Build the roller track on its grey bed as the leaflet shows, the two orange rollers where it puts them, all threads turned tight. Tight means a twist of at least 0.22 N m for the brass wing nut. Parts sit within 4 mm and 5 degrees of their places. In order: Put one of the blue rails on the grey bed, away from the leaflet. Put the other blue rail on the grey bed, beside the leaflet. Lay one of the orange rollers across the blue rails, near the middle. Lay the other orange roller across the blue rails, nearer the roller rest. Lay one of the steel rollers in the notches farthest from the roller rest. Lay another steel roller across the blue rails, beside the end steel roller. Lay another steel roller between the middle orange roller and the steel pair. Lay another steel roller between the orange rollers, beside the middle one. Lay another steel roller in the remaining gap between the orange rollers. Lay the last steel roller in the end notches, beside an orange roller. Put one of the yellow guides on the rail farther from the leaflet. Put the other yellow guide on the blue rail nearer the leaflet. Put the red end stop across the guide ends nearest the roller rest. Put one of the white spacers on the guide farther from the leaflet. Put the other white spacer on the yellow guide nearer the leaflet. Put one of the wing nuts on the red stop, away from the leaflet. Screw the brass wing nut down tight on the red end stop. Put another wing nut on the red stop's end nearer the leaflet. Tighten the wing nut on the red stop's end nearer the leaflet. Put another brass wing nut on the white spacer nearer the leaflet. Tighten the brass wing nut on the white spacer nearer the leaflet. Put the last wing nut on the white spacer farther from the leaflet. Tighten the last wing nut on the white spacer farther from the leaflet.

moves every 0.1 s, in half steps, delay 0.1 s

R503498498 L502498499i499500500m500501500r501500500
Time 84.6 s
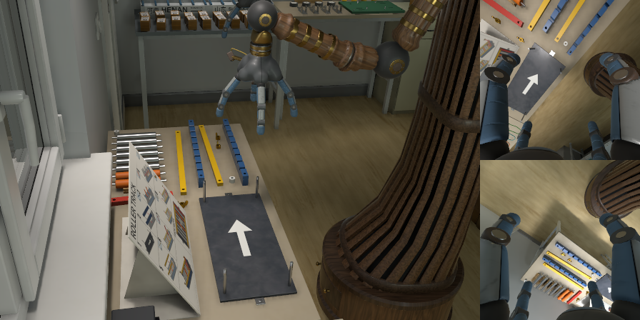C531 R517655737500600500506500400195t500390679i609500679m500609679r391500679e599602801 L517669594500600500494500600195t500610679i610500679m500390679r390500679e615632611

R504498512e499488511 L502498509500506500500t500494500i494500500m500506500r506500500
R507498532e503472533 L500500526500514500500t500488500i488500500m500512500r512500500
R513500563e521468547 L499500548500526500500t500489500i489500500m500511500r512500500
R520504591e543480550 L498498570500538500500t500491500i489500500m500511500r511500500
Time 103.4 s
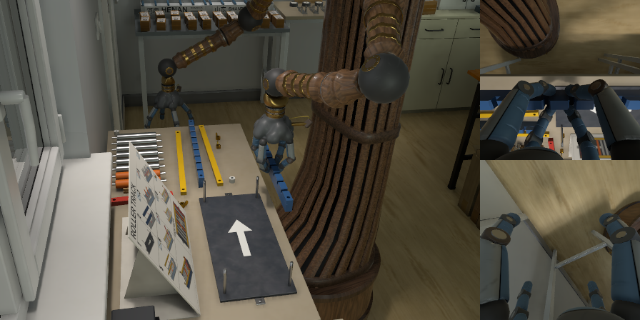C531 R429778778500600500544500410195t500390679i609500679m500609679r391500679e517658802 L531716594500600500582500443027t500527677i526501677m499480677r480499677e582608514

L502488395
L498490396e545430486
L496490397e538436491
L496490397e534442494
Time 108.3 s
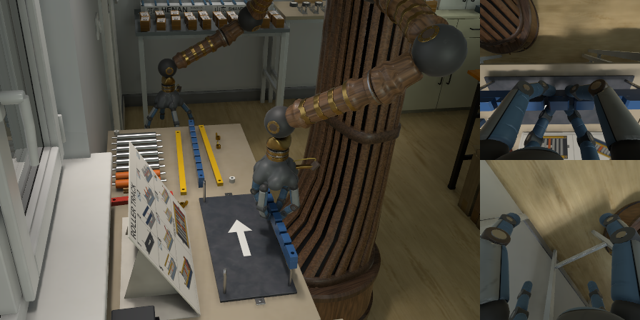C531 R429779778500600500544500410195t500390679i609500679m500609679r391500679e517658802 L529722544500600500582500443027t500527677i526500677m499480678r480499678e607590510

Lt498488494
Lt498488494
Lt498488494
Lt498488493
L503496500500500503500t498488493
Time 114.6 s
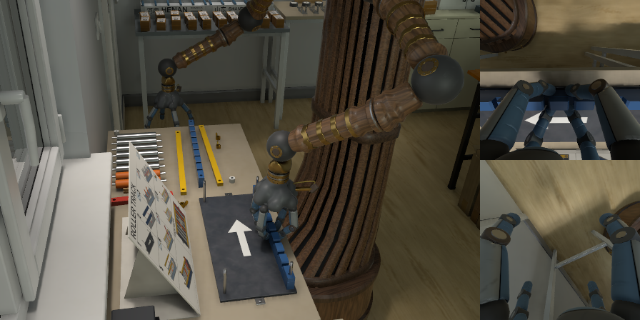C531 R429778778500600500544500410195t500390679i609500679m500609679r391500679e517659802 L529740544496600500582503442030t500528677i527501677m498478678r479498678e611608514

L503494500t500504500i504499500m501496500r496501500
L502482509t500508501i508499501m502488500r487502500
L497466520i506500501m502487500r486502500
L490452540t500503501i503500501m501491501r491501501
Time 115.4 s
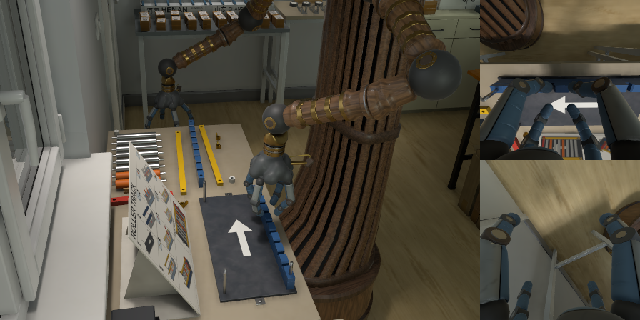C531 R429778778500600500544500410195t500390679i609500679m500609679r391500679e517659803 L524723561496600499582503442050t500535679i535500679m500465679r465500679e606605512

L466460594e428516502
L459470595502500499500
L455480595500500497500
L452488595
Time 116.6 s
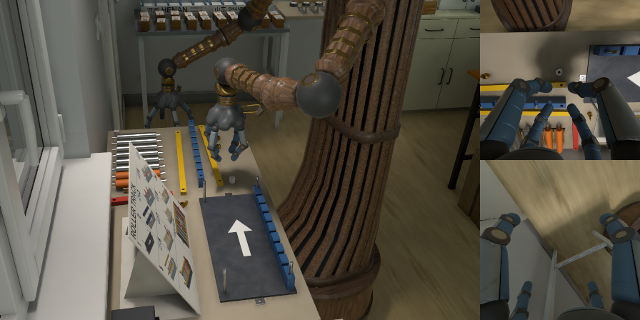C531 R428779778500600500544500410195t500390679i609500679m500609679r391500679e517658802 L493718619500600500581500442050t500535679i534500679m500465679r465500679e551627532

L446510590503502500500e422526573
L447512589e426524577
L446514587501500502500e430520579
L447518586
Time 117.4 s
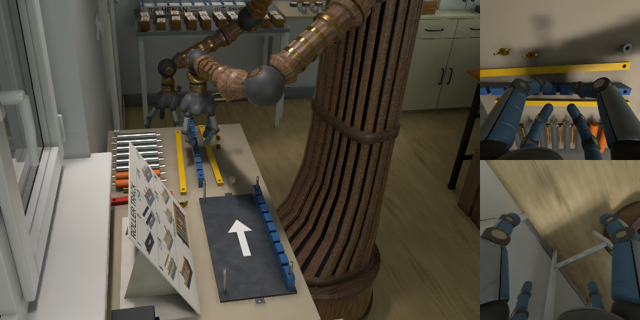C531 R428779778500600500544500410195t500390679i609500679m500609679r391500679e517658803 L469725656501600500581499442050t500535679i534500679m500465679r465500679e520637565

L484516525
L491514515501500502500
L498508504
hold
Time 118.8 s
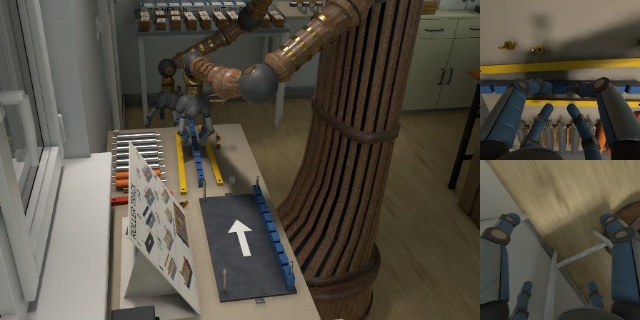C531 R429778778500600500544500410195t500390679i609500679m500609679r391500679e518659803 L466729661500600500581500442050t500535679i534500679m500465679r465500679e517638572

L503536498t500498500i498500500m500502500r502500500
L503528498t500497499i495500499m500505499r505500499
L504524499t500494497i491500496m500509496r509500496
L503522500t500501501i502500501m500499501r500500501e499504511
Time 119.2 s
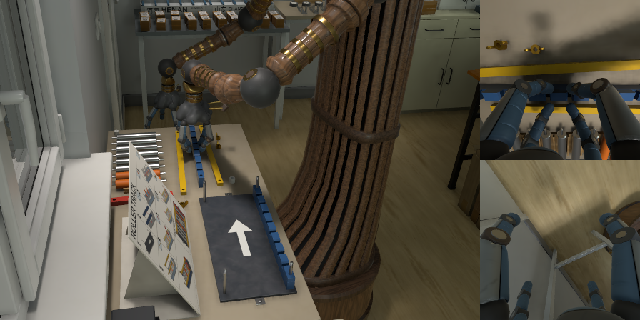C531 R428779778500600500544500410195t500390679i609500679m500609679r391500679e518659803 L466736661500600500581500442043t500532678i530500678m500469678r469500678e518641573

L502522499
L502520499i507499503
L502512499t500501500i503499501
Li501500500
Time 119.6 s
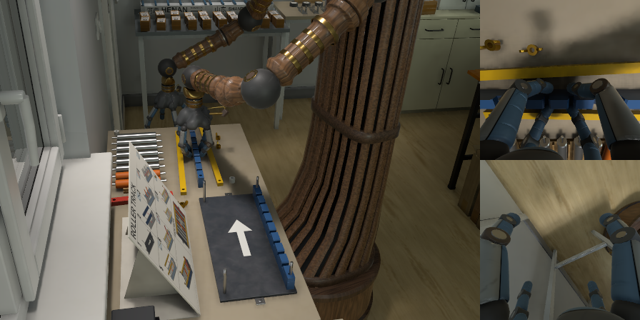C531 R428779778500600500544500410195t500390679i609500679m500609679r391500679e517658803 L466741661500600500581500442046t500533679i533500679m500468679r468500679e519643575

hold
hold
Lt500495500i494500500m500506500r505500500
hold
Lt500495500i494500500m500506500r506500500
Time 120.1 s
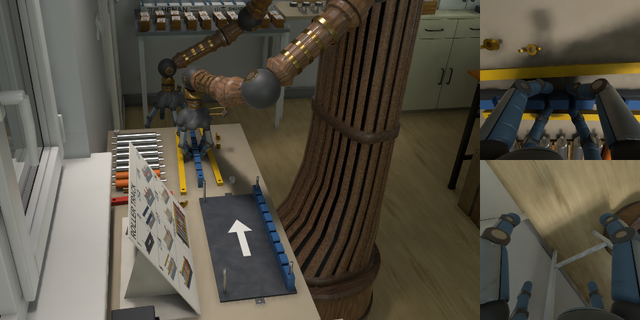C531 R429779778500600500544500410195t500390679i609500679m500609679r391500679e517658803 L466741661500600500581500442038t500529679i530500679m500471679r471500679e519643575

Lt500501500i494500500m500506500r506500500
Lt500501500i499500500m500506500r506500500
Li500500499m500506499r506500499
Lt500494498i491500496m501508496r508501496
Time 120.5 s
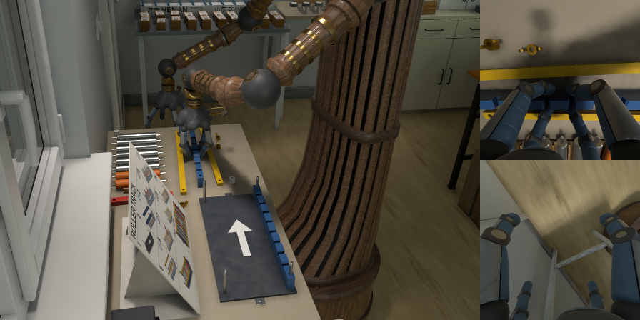C531 R429779778500600500544500410195t500390679i609500679m500609679r391500679e517658803 L466741661500600500581500442033t500529679i528501680m499476680r476499680e519643575

Lt500489495i483499491m501514491r514501491
Lt500485493i476499488m501519488r519501488
Lt500489494i482498491m501515491r515501491
Lt500492496i487497494m503510495r510503495
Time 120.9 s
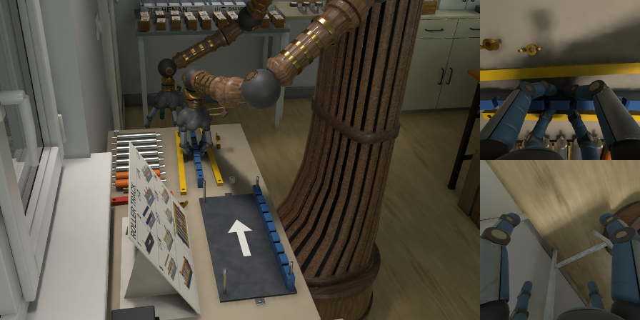C531 R428779778500600500544500410195t500390679i609500679m500609679r391500679e517658803 L466742661500600500581500442026t500526678i523503678m498480677r480498677e519643575

Li488496495
Li488495494r510504495
L503494500r511505495
L508486494
L514474482
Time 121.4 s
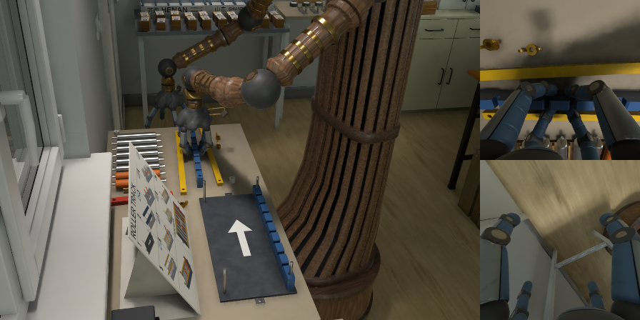C531 R429779778500600500544500410195t500390679i609500679m500609679r391500679e517658803 L466741661500600500581500442027t500526678i523502678m498479677r479497677e519643575

L524462462
L538450441t500492496i487494493m505512493r512506493e522478437
L545448427t500490495i484494492m505514492r514506492e533472424
L548452418t500489494i482494490m505516491r516506491e541472423
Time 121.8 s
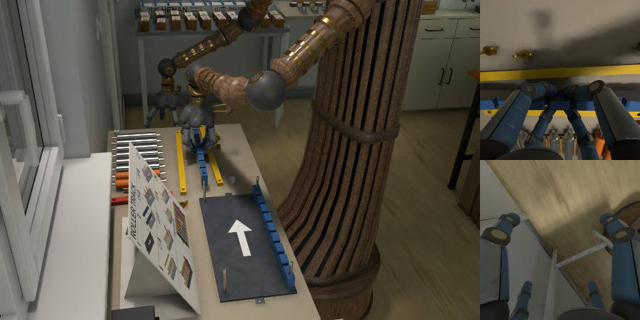C531 R428779778500600500544500410195t500390679i609500679m500609679r391500679e518658803 L471734653499600500581501442027t500526678i523502678m498479678r479498678e523640565

L546458412499500498500t500488494r516506491e547472423
L539462407i482493490m505516491e551470425
L534466403e554468429
L529470400e558464430
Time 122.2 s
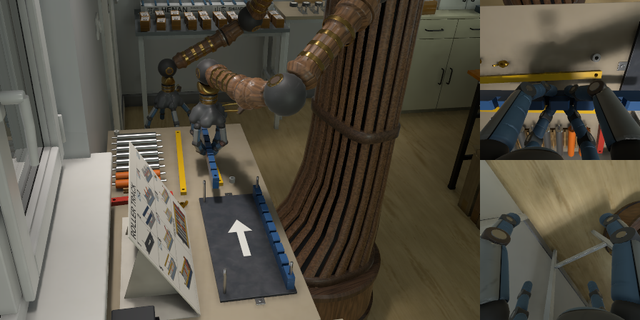C531 R429778778500600500544500410195t500390679i609500679m500609679r391500679e517658803 L481724632499600500581501442026t500525677i523502678m497479677r479498677e538633543

L525474398499498498500e560464436
L522476397e559464442
L518480398i482492490m506516491r516508491e560464446
L514482396e558462450
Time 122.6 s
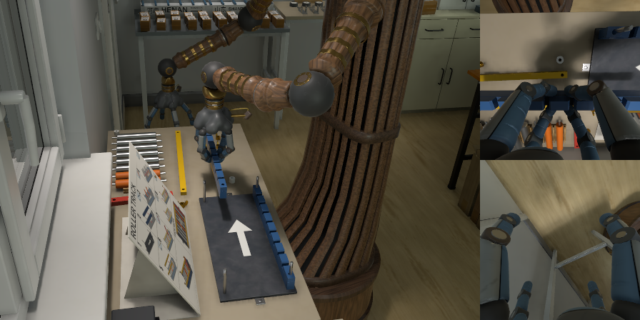C531 R429778778500600500544500410195t500390679i609500679m500609679r391500679e517658803 L485720613499600500582501442026t500525677i523502678m497479677r479498677e549627533

L511482396e557462456
L509484394t499489495i484490491m509515492r516510491e554462461
L507486394e552462465
L505488395t499490495i484489491m511514492r516511491e551468471
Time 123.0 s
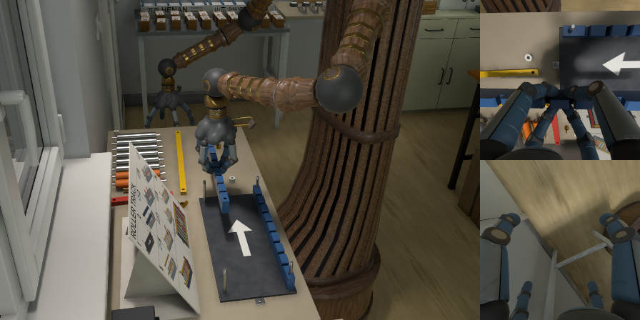C531 R429779778500600500544500410195t500390679i609500679m500609679r391500679e517658803 L488717587500600500582500442023t500524677i521503677m495481677r480496677e565617521

L504488394499498498500e546470475
L502488395t499490494i484488491m512514492r516512491e541472478
L499490394e537472482
L501490396t499490494i484487491r515513491e533472484
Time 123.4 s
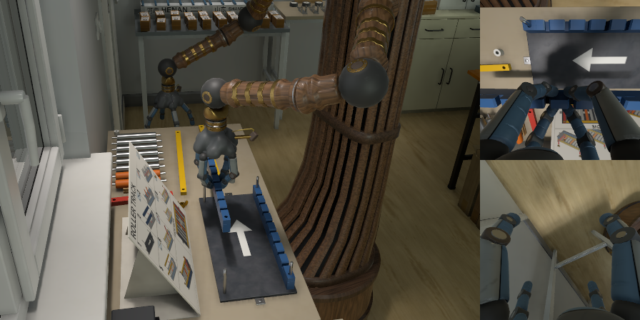C531 R429778778500600500544500410195t500390679i609500679m500609679r391500679e517658803 L488715564501600500582500443023t500524677i521503677m495481677r480496677e575611516

L501492403t499490494m513514492e529480488
L501494416t499490494r515514491e521484491
L499494430498498501500t499489494e514490495
L499496446t498489495e508492497
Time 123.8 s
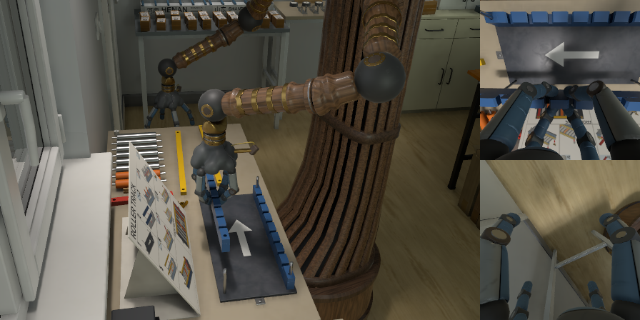C531 R429778778500600500544500410195t500390679i609500679m500609679r391500679e517658803 L488714544501600500582500443023t500524677i521503677m495481677r480497677e581607514

L500500460t498489495m514513493e504498499
L501502469t498489494e503500500
L503504480t498489494e500502500
L503504490t498489494m514514492e496502501
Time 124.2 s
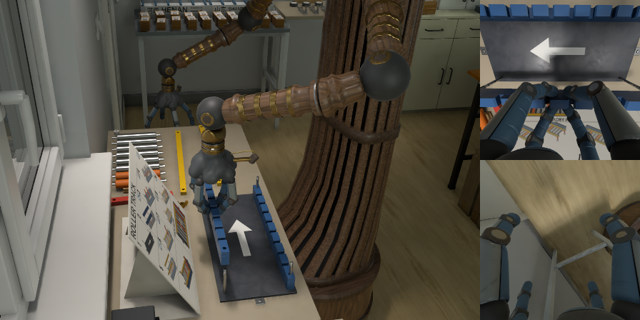C531 R429778778500600500544500410195t500390679i609500679m500609679r391500679e517658802 L487714536500600500582500443023t500524677i521503677m496481677r480496677e582607514

L502502499t498489494
L501500502t498489494
Lt498489494
Lt498489494
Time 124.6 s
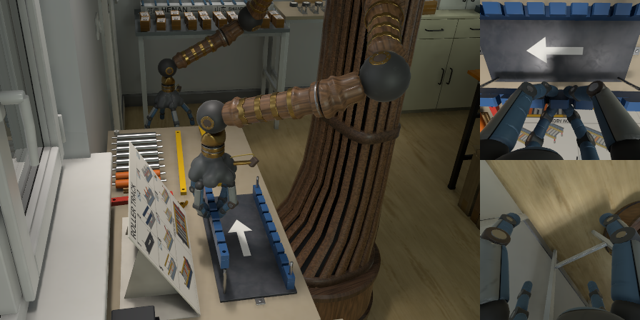C531 R429778778500600500544500410195t500390679i609500679m500609679r391500679e517658803 L487716535500600500583500444023t500523677i521503677m496481677r480496677e582607514

Lt498489494
L503496500t498489494
Lt498489494
Lt498489494
Lt498489494
L502496503t498489494
Lt498489494
Lt498489494
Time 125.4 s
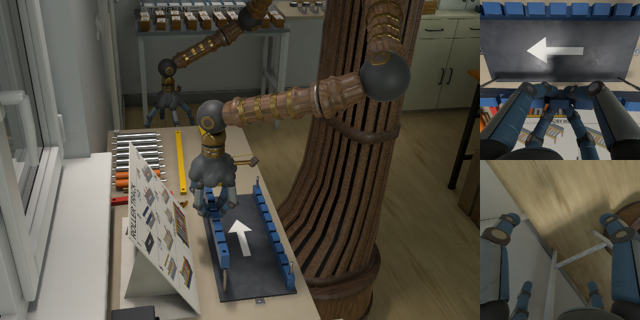C531 R429778778500600500544500410195t500390679i609500679m500609679r391500679e517658803 L487716535500600500583500444023t500523677i521503677m496481677r480496677e582607514

Lt498489494
Lt498489494
L502498499503500500500t498489494
L503500500t498489494
L504502502504500502500t498489494
L504502502506500501500t498489494
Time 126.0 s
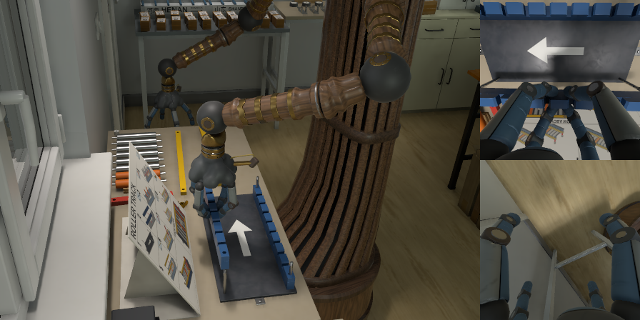C531 R429778778500600500544500410195t500390679i609500679m500609679r391500679e517658803 L487716535500600501583500444023t500523677i521503677m496481677r480496677e582608514

L503502500t498489494
L503504500503500500500t498489494
L503508500t498489494
L503508500t498489494
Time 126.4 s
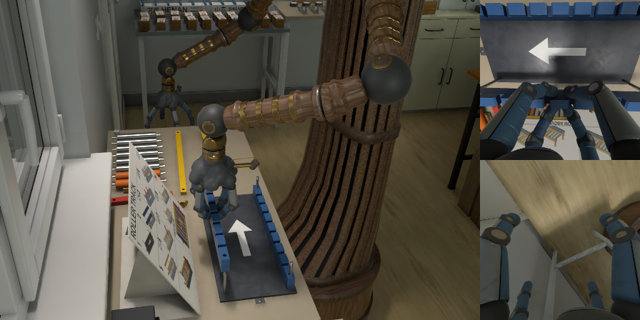C531 R429778778500600500544500410195t500390679i609500679m500609679r391500679e517658803 L488718536500600504583502444023t500523677i521503677m496481677r480496677e583609514

L502506503t498489494
L501506502t498489494r516514491
L503506500t498490494
L503504500500498500500t498490494
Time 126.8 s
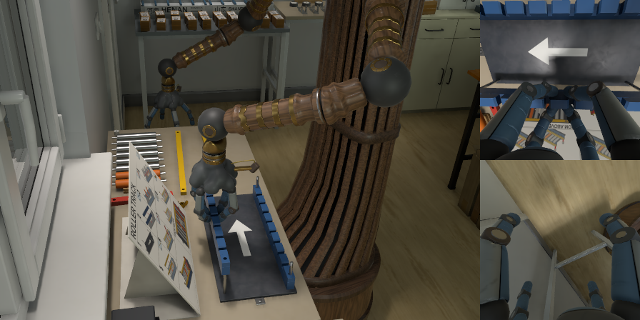C531 R429778778500600500544500410195t500390679i609500679m500609679r391500679e517658803 L488720536500600504583502444023t500523677i521503677m496481677r480496677e583611515

Lt498489494
L502498499t498489495m514514492
L502500499500502500500t498489495
L503500500t498489495
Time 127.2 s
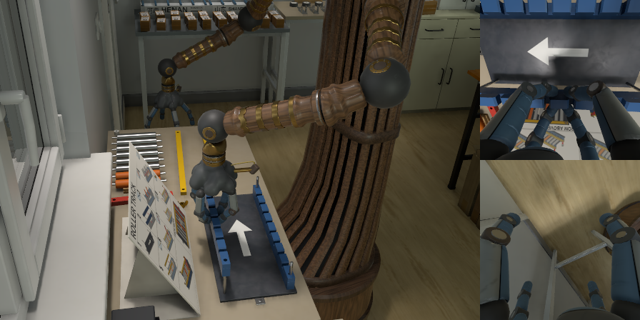C531 R429778778500600500544500410195t500390679i609500679m500609679r391500679e517658803 L488721536500600504583502444023t500523677i521503677m496481677r480496677e583612515

L502500503500502500500t498489494
L503500500t498489494
L502500499500498500500t498489494
Lt498489494
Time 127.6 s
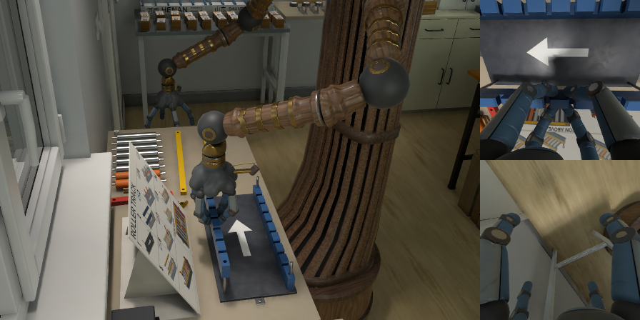C531 R429778778500600500544500410195t500390679i609500679m500609679r391500679e517658803 L488722536500600504582502443023t500523677i521503677m496481677r480496677e583612515

L503498500t498489494
L503500500t498489494
Lt498489494
L501498502t498489494
